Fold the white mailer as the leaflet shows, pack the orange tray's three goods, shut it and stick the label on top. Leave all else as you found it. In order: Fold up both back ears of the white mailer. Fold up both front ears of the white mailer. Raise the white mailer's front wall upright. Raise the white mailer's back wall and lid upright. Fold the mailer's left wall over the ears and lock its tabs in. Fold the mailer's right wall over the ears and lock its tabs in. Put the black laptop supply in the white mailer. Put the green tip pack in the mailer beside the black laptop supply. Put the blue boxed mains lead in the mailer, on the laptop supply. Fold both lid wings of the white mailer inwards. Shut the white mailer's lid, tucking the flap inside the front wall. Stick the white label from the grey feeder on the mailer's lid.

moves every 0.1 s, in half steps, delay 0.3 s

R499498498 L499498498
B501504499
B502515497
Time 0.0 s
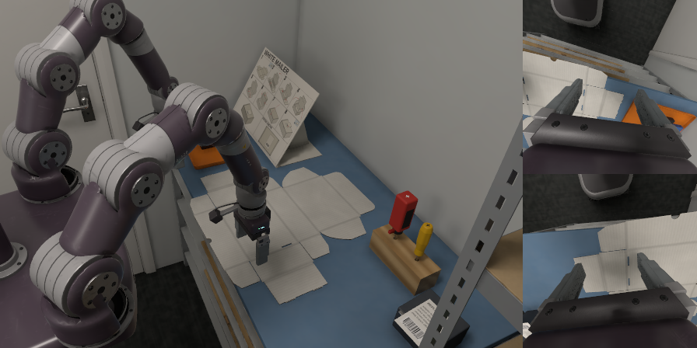C539 R496712437500600499448500585094e474596408 L437694509501600501449500586094e415577478

B505529493
B507542490
B509551489
B509555488
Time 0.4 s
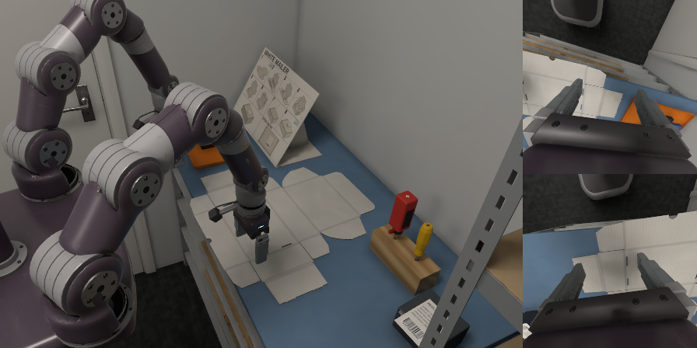C539 R495712439499600500448500586094e473596410 L437693512500600501449499586094e415577481

B509555488
B508550488
B507540490
B505528494
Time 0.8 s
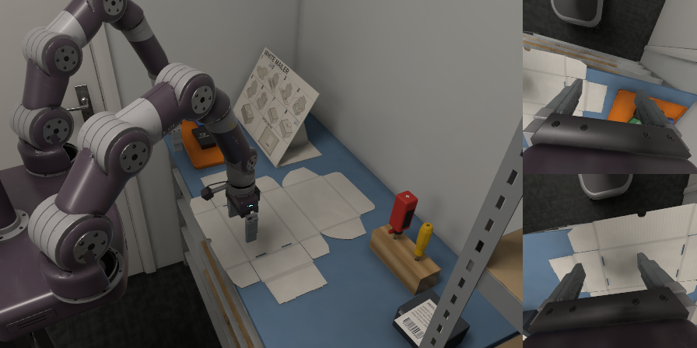C539 R488712459500600499451501587094e466596427 L433694533501600500452500588094e410577500

B502514497
hold
R500498492
hold
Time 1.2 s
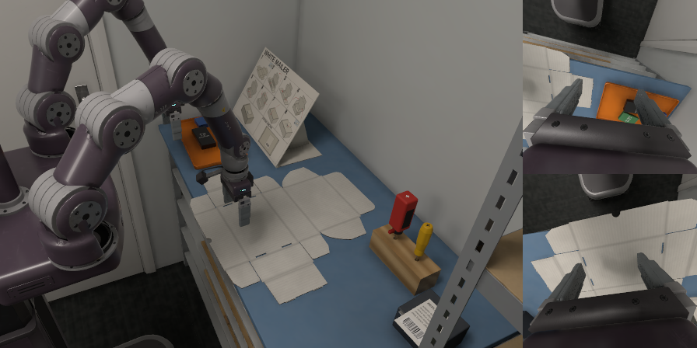C539 R484712471500600499454501589094e461595441 L431694547501600500455500589094e407577515

hold
hold
hold
hold
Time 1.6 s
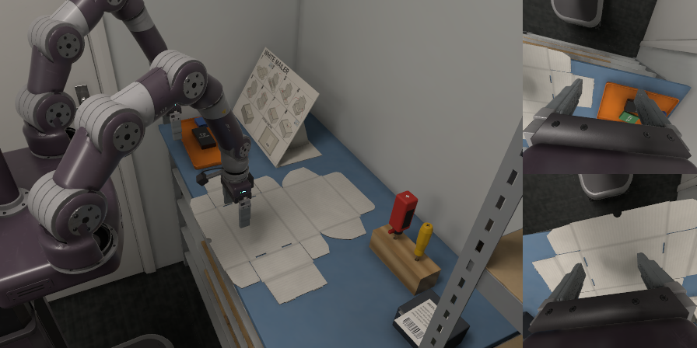C539 R484712469499600500454500589094e461596442 L431693545501600501455500589094e407577516

hold
R543504473503500495494 L551520500503500495492
R587512455507500489487 L603546508507500489484
R607516445507500489500 L627556509508500485500
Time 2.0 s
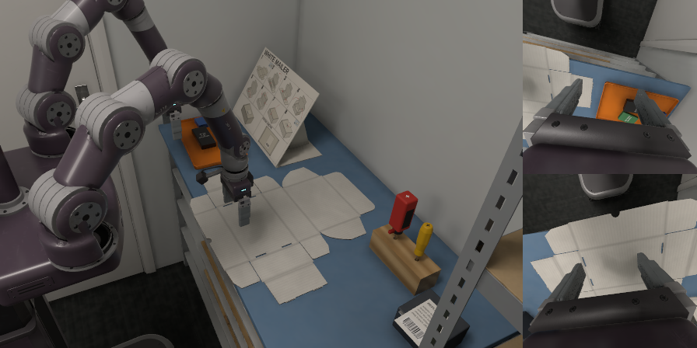C539 R484712471500600499454501589094e461596442 L431694546501600500455500589094e407577516

R608516443505500489494 L628554507508500485493
R605512445505500487500 L623554508508500483500
R603512444506498485494 L623552508508500481492
R603512444506500485500 L623552508508498483500
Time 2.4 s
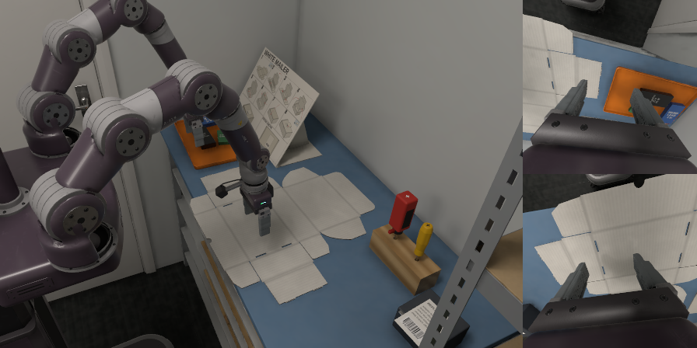C539 R502715462505600503454500589075e468598436 L452703548507600504454500589071e417586518

R605512445508500485493 L622554512508500483497
R607514445507500487500 L619560520507500487500
R604516450505500487500 L607558527507500489500
R597524471505500489500 L565536519
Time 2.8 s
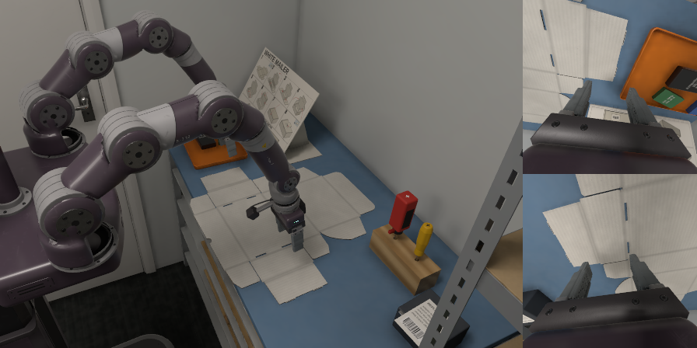C539 R524718451514599508453500588062e479604427 L478715550517598509454500589060e431603518

R582532493502500492500 L521510507
R553524502501500494500 L502496500
R524510502501500496497
R508500500501500496497
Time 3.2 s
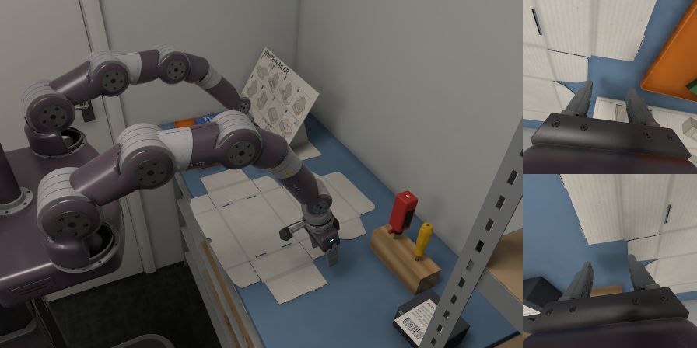C539 R546724443521597512453499588062e487615418 L496725554522597512454500589060e439623518

hold
R500498500
hold
L498498500
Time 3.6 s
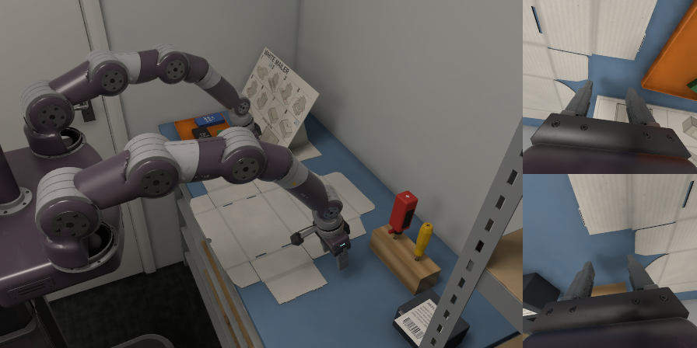C539 R552726443523597512453500588059e490624418 L496725554523597512454500589060e439623518

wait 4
R496496499 L496496499
hold
hold
hold
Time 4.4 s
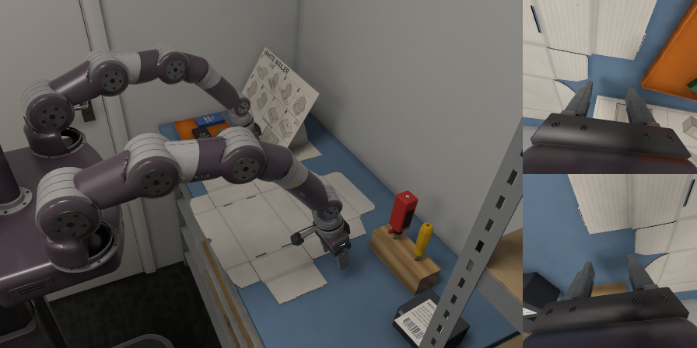C539 R552726444523596512453500588059e490624418 L496725554523597512454500589060e439623518

R494526507 L499526498
R493550513 L497550495
R493552511500500502500 L499552496
R497536505 L501536496
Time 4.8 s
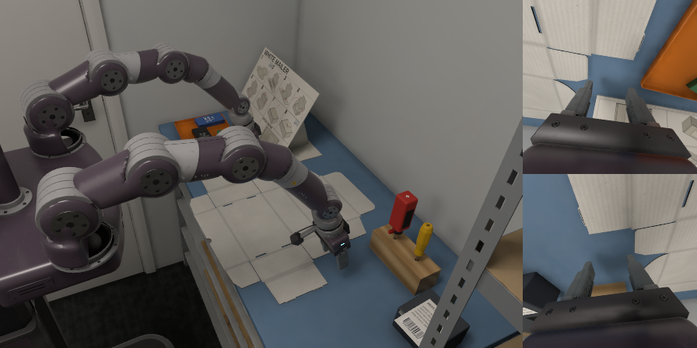C539 R552726444523596512453500588059e490623418 L496725554523597512454500589060e439623518

R496522501 L499522496
R494514499500500498500 L497512495
R496510499 L497510497
R498510500 L498510500
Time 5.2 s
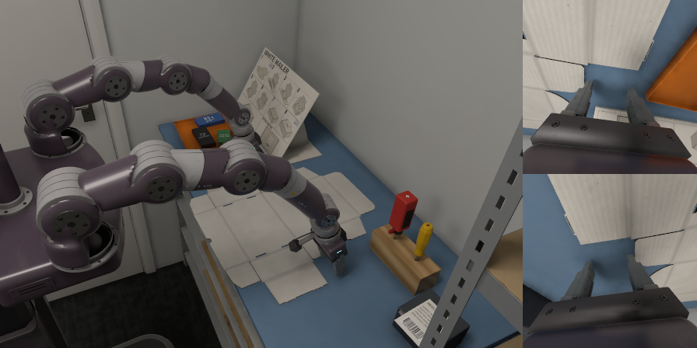C539 R551736446522597512453500588059e490633419 L496735554523597512454500589060e440632518

hold
hold
hold
R495502505 L501502494
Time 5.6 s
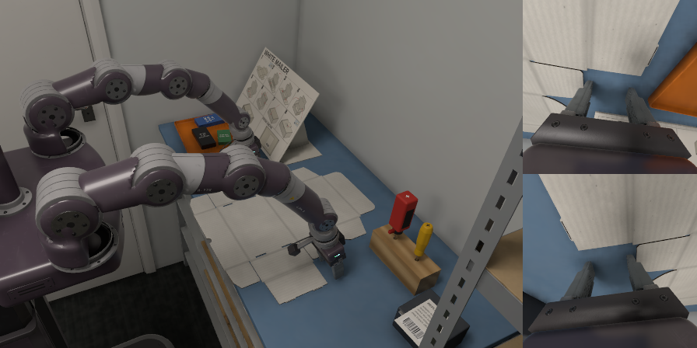C539 R551739446523597512453500588059e490636420 L496738553523597512454500589060e440635518

R494500509 L505502489500500500500
R491500512 L506502485
R491498514 L506500485
R493490511 L504492491
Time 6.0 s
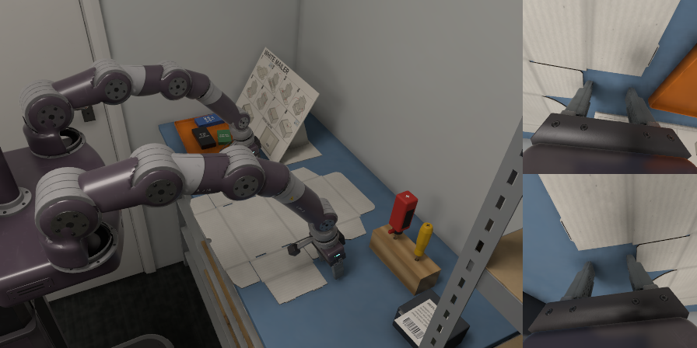C539 R550739446523597512453500588059e490636420 L496738553523597512454500589059e440635518

R494478507502500500503 L502480492
R492466508 L503468488498500500500
R489460512 L504460482
R485456519 L507456477
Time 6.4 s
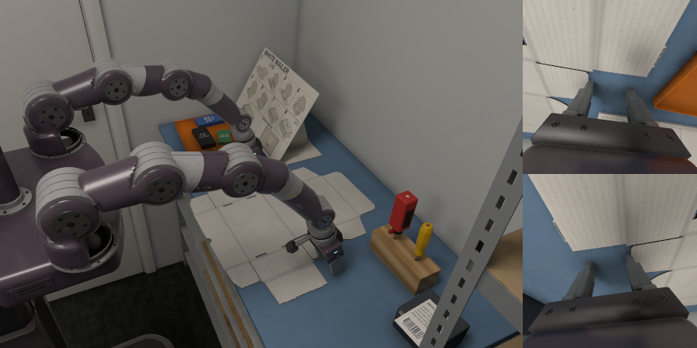C539 R550738448523597512453501588056e489635421 L497737551523597512454499589058e440635517

R485462521 L510462476
R496494499 L499494498
R510530476 L487530520
R512550474 L486550523
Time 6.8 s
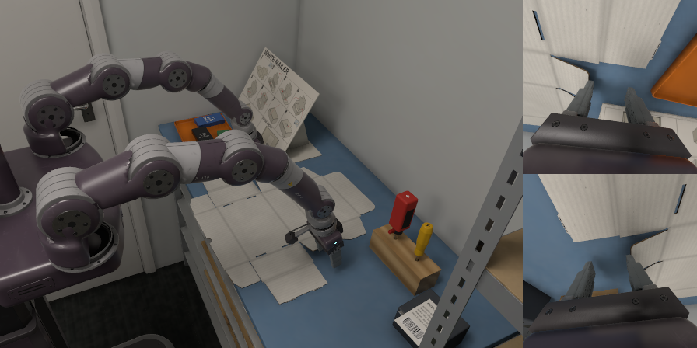C539 R549730450523596512453501588057e488627422 L498730549523597513454499589058e441627515

R507548487500500500500 L493548513
R496528499 L497528497
R489502510 L501500486
R489474514 L504474482
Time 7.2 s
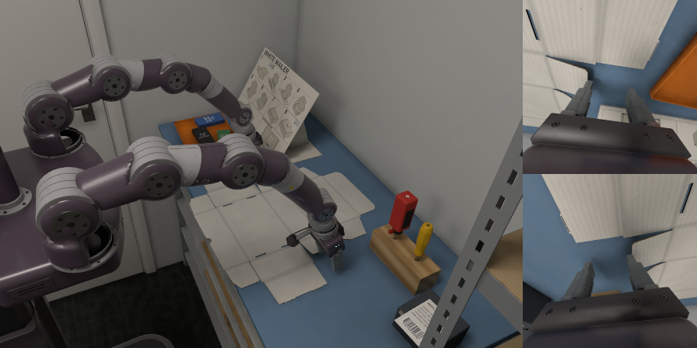C539 R550734448522597512453500588059e489631421 L497734552522597512454500589060e440631517

R488458516 L506458483
R485452521 L509452478
R483454527 L513454470
R479458536 L517458463
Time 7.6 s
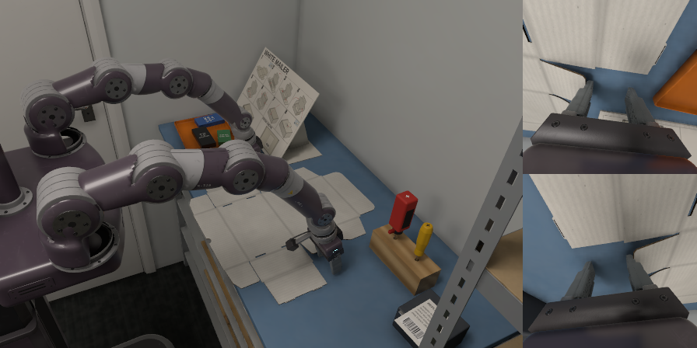C539 R549736449523597512453500588058e489632421 L498735550523597512454500589059e441632516

R473466543 L521466454
R467476554 L526476442
R465490562 L530490435
R465508564 L532506436
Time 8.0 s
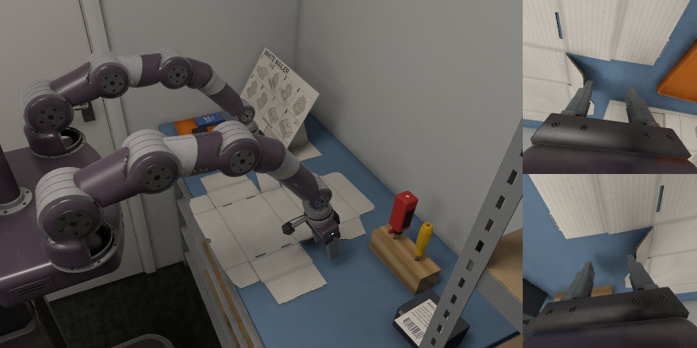C539 R546727455523597512453500588059e487623425 L501726545523597512454500589060e442624513

R468520558 L530520441
R472534549 L524534450
R477542538 L518542459
R484542525 L511542472
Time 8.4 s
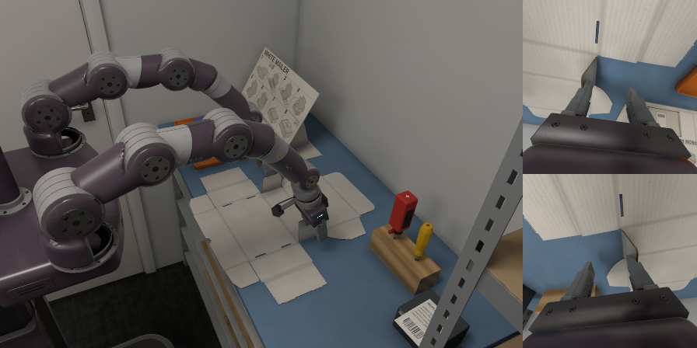C539 R539725467523597512453500588059e482622432 L507724532523597512454500589060e445622505

R489534514 L506536485
R492524506 L500524492
R496516501 L497514495
L499508498
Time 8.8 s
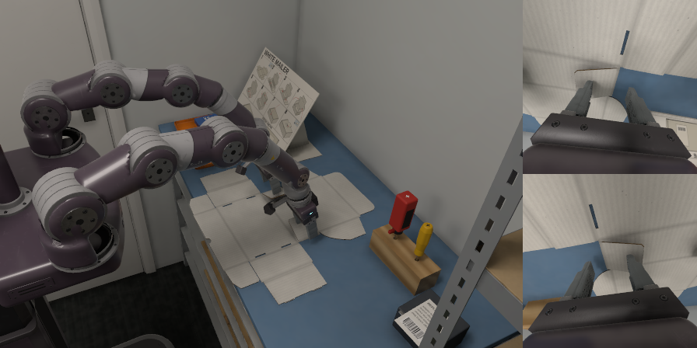C539 R535733476522597512453500588059e480631438 L512732523523597511454500589060e448631500

hold
hold
R501476494 L495478505
R506448485 L491448512
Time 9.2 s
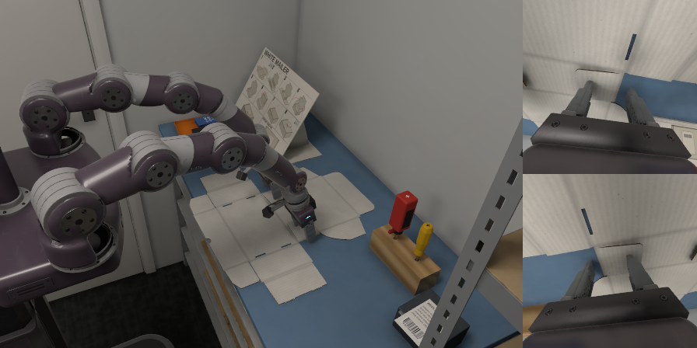C539 R534736477523597512453500588059e480634438 L512735522523597511454501589059e449635499

R516430469 L483430529
R520434449 L469434544
R526460424 L452460565
R522488405499500504500 L436488573499500504500
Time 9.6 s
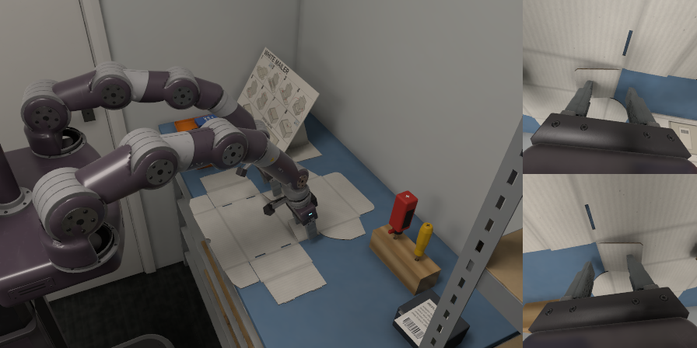C539 R535732476523597512453500588059e480629437 L512731524523597511454501589060e448630500

R490506403496500507500 L415506548496500507500
R452512409493500511500 L397510511495500511500
R424512414491500512500 L386510486495500513500
R412512418493500513500 L383510475494500515500
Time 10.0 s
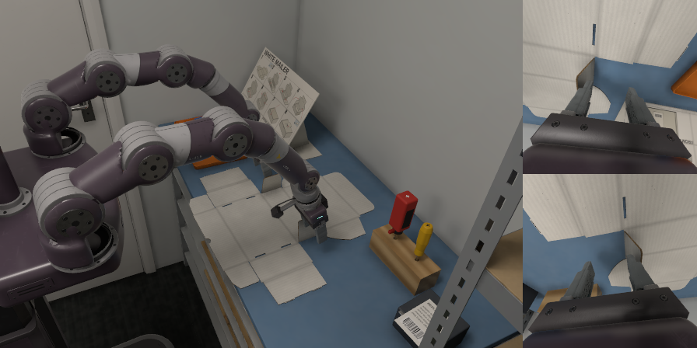C539 R540723461522597512453499588059e484619429 L503723536522597511454500589060e443619508

R412514420493500513500 L383512473492500515500
R414514420491500514500 L385514473492500515500
R413514422491500514500 L387514473492500515500
R415518425492500515500 L389516474492500515500
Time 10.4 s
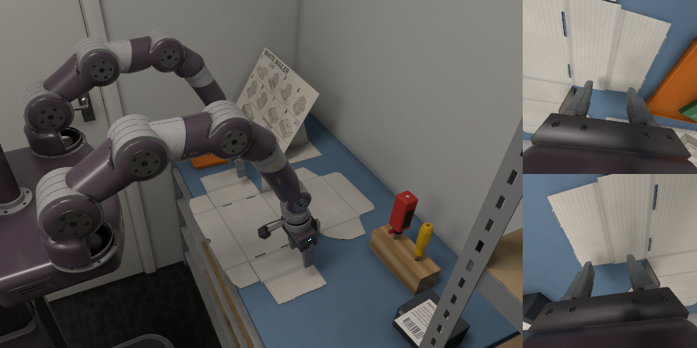C539 R527726442514599508452499588059e484611421 L480726536514599507454500589060e437611512

R425536435493500513500 L403534477495500513500
R440552449494502509500 L424550482496500509500
R466544469497500505500 L458542488
R488526489 L484524496
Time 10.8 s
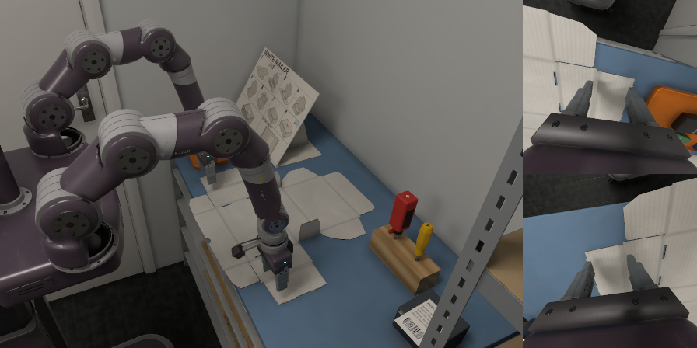C539 R509730426504600503452500588059e483607415 L456729530505600502455500589060e432607515

R497514497 L496514499500500502500
R498510500 L496512499
hold
hold
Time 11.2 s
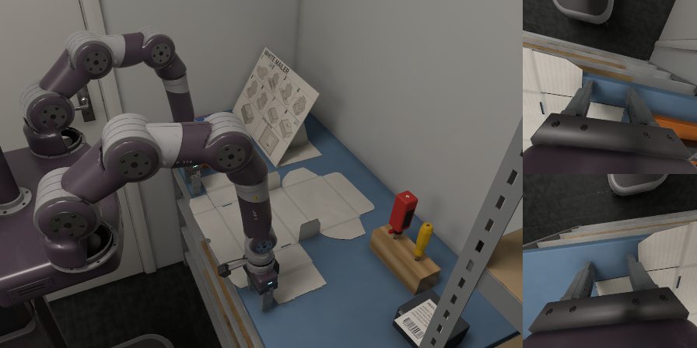C539 R501739419500600500452500588059e485613413 L446738528501600500455500589060e431613517

R494502507 L502502492
R491500514 L506502485
R490500516 L508502483
R491498512 L506500483
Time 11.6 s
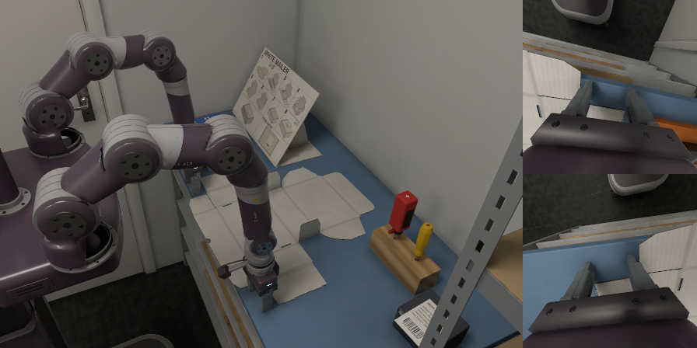C539 R501739419500600500452500588059e485614413 L446739528500600500455500589060e432614518

R494490507 L505492487
R497478505 L502480490
R494466507 L502468490
R489462512 L503462486
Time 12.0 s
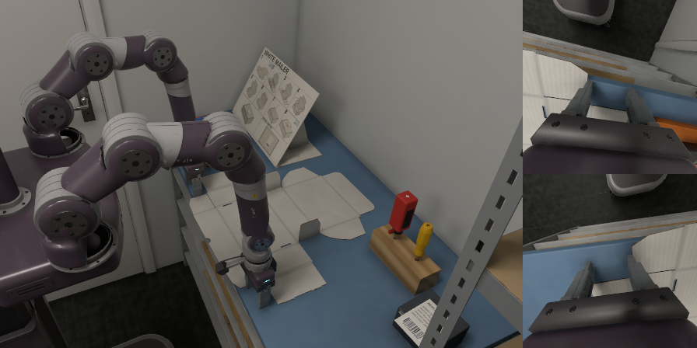C539 R500739422500600500453500588057e484614415 L447739526500600500454500589058e433614516

R485458519 L507458479
R487462520 L507462479
R498494500 L498494500
R509530478 L487528520
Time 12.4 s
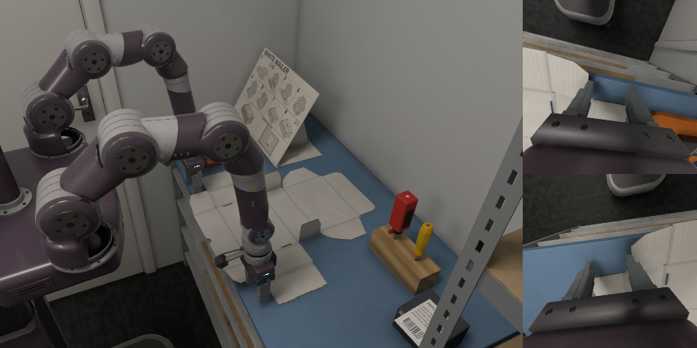C539 R499733422500600499453501588056e482608416 L448733524500600500455499589058e432609514

R512548476 L489548522e506544528
R506548485 L493548513e511542525
R496528499 L499528498e513526507
R491502510 L503502486e508504492
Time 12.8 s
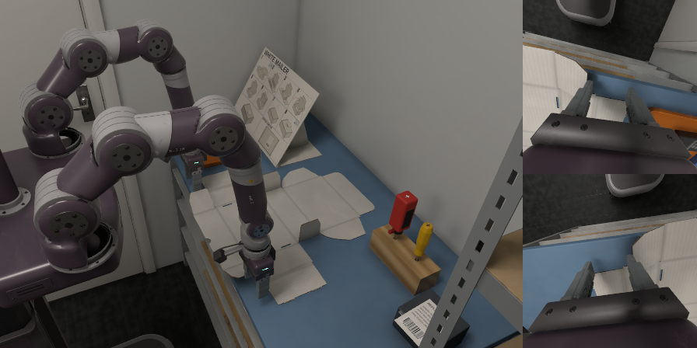C539 R499732422500600500453500588059e482607415 L447732525499600500455500589060e432607514

R489474514 L506474483
R488458516 L506458485
R485452521 L507452479
R483454527 L513454472
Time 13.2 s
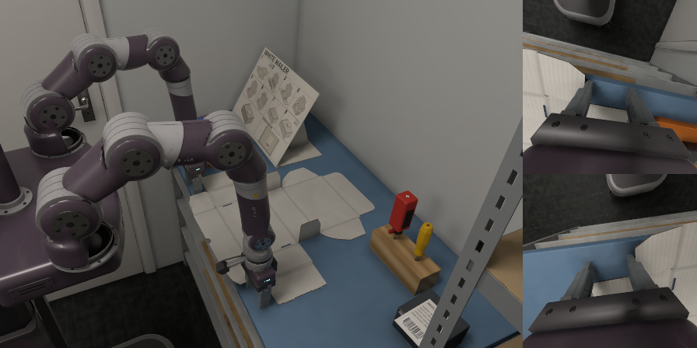C539 R500738422500600500453500588058e484613415 L448738525499600499455500589059e434613516

R479460536 L517460463
R475466544 L521466454
R469478554e480482542 L527478445e505486477
R465492564 L531492437
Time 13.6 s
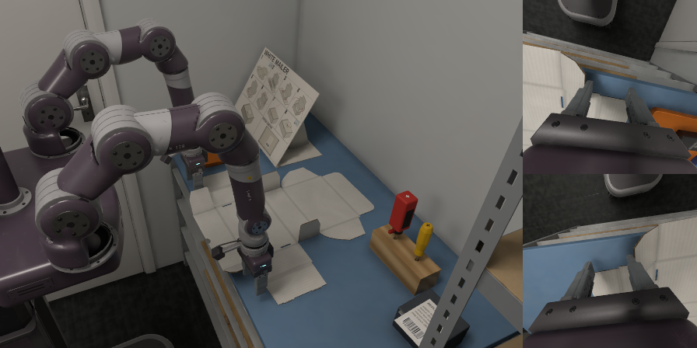C539 R497729426500600500453500588059e480604418 L450729521500600500454500589060e433604511

R465508564 L532508436
R468520558 L529520439500500500500
R472534549 L522534450
R478542540 L518542459
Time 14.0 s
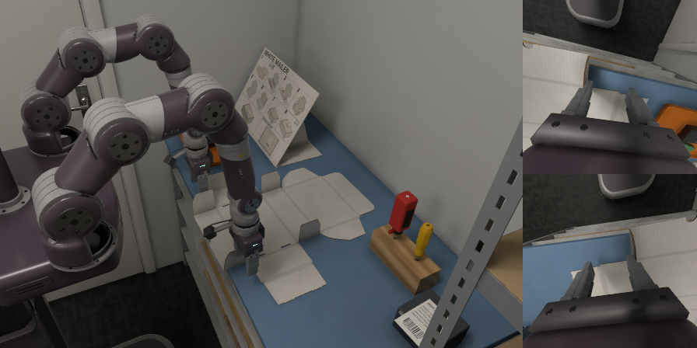C539 R491724437500600500453500588059e474600426 L455724510500600500454500589060e436600502

R483542527 L511542472
R491536514 L506534485
R494524507 L502524492
R498510501
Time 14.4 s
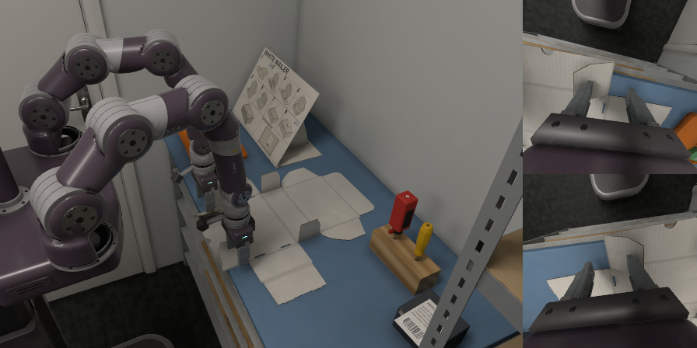C539 R486731448500600499453501588059e471607436 L461731499499600500454500589060e442607493

R501478494 L497478503
R503448488 L493450511
R508428481 L490430518
R510430476 L485430521
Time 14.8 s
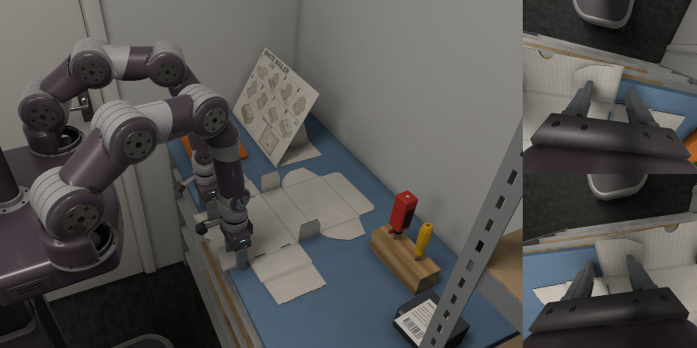C539 R485737450500600500453500588059e471612438 L462737496500600499454500589060e444612492

R506456483 L489454514
R502484492
L500498502
hold
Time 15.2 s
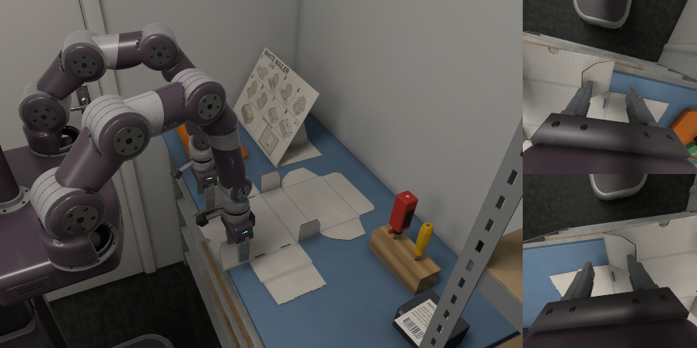C539 R486724447500600500452500588059e470600433 L460724500500600499454501589060e439600494

hold
hold
R500478498499472498500 L502474499500528500500
R500458498499442496505 L512452494499558498500
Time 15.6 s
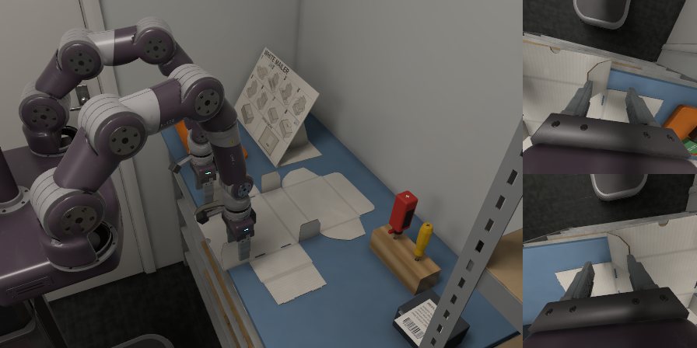C539 R487722446500600500452500588060e470598432 L460722501500600499455501589061e438599494

R499458498499432496500 L534456485499570498500
R495472497497432495507 L559476477499570498500
R497482497497430495500 L583492470499568498500
R499490498499430498507 L597500465499568498500
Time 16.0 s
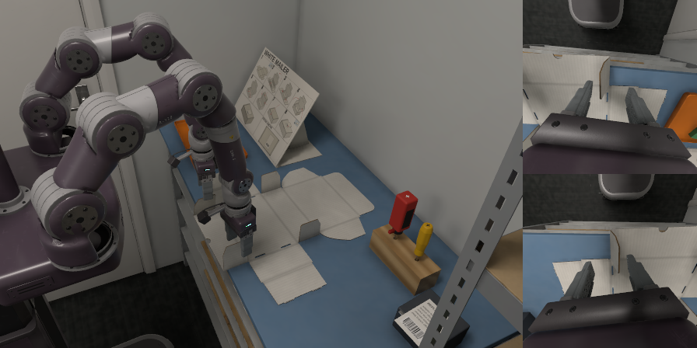C539 R487718446501600500435501576065e468595431 L461717500501600499474501597060e436595493

R499494498499432498500 L599504464497570497500
R499496496499432496508 L597506463497570497509
R497496497499432494500 L588514467497568497500
R495496497497432495507 L572526472497568495525
